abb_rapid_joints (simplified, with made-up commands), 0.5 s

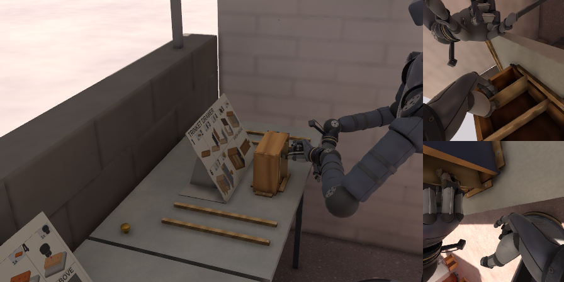R joints 3 40 -32 107 86 -60 68, 350 -65 46, -39 92 -8, 51 14 -85, 54, tips 15 -1 124, 15 94 125, 6 44 74, -10 40 66, -21 39 59. L joints 38 30 -83 111 -30 -41 -9, 506 -33 105, 97 -2 -23, 5 99 11, 3, tips 14 -36 124, 24 -56 124, 6 -53 125, -10 -43 56, -21 -40 53. Torso joints 777. Base. Camera 200 1505 946, 33 -83 -45, -93 -36 -3
T_ROB_R: MoveAbsJ [3.2,40.4,-32.0,106.5,86.5,-59.8,68.2], v10, fine, tool0;
T_ROB_R: g_MoveTo 54.3;
T_ROB_R: Set_thumb [15.0,-0.6,124.4];
T_ROB_R: Set_index [15.5,93.8,125.2];
T_ROB_R: Set_middle [6.1,43.7,73.9];
T_ROB_R: Set_ring [-9.8,40.4,65.8];
T_ROB_R: Set_little [-21.1,38.7,59.2];
T_ROB_L: MoveAbsJ [38.4,30.3,-83.2,111.1,-29.9,-41.1,-9.2], v10, fine, tool0;
T_ROB_L: g_MoveTo 3.2;
T_ROB_L: Set_thumb [14.4,-36.5,123.6];
T_ROB_L: Set_index [23.5,-55.9,124.2];
T_ROB_L: Set_middle [5.7,-53.4,124.7];
T_ROB_L: Set_ring [-10.3,-43.3,56.5];
T_ROB_L: Set_little [-21.0,-39.7,52.8];
Set_torso [777.1];
Set_base [0.0,0.0,0.0];

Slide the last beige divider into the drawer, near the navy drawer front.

T_ROB_R: MoveAbsJ [3.2,40.5,-32.0,106.7,86.5,-59.8,68.3], v10, fine, tool0;
T_ROB_R: Set_thumb [15.6,-0.8,124.3];
T_ROB_R: Set_index [15.6,93.9,125.3];
T_ROB_R: Set_middle [6.1,43.7,74.0];
T_ROB_R: Set_ring [-9.8,40.4,66.0];
T_ROB_R: Set_little [-20.8,38.8,59.2];
T_ROB_L: MoveAbsJ [40.0,29.7,-82.8,108.8,-28.4,-39.4,-9.0], v40, fine, tool0;
T_ROB_L: g_MoveTo 0.0;
T_ROB_L: Set_thumb [14.2,-51.8,118.2];
T_ROB_L: Set_index [21.8,-50.3,122.3];
T_ROB_L: Set_middle [5.2,-43.6,119.1];
T_ROB_L: Set_ring [-10.6,-42.7,55.6];
T_ROB_L: Set_little [-20.3,-39.6,53.3];
Set_torso [776.0];
Set_base [0.1,0.0,0.0];
